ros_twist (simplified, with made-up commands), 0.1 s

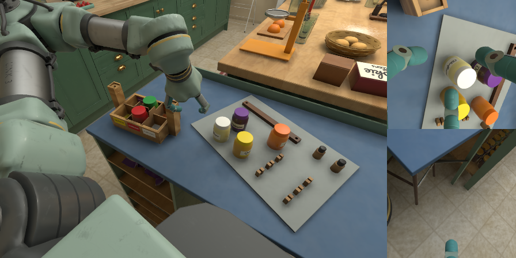R 289 -436 198, 64 52 -57, 54 -83 -15, 142, tips 0 -82 147, 71 41 147, -71 41 147. L 430 326 173, 42 13 -90, 78 45 44, 59, tips 0 37 146, 32 -19 146, -33 -19 147. Base. Head 38 46. Camera 87 49 521, 55 43 -72, 61 -79 0

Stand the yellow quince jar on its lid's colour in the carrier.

right_twist: {linear: {x: 0.000, y: 0.000, z: 0.000}, angular: {x: 0.00, y: 0.00, z: 0.00}}
right_gripper: {position: 0.142}
right_thumb: {thumb_x: 0.000, thumb_y: 0.000, thumb_z: 0.000}
right_index: {index_x: 0.000, index_y: 0.000, index_z: 0.000}
right_middle: {middle_x: 0.000, middle_y: 0.000, middle_z: 0.000}
left_twist: {linear: {x: 0.084, y: -0.256, z: -0.008}, angular: {x: -0.02, y: 0.30, z: -0.49}}
left_gripper: {position: 0.058}
left_thumb: {thumb_x: 0.000, thumb_y: 0.000, thumb_z: 0.000}
left_index: {index_x: 0.000, index_y: 0.000, index_z: 0.000}
left_middle: {middle_x: 0.000, middle_y: 0.000, middle_z: 0.000}
cmd_vel: {linear: {x: 0.000, y: 0.000}, angular: {z: 0.00}}
head: {pan: 0.00, tilt: 0.00}
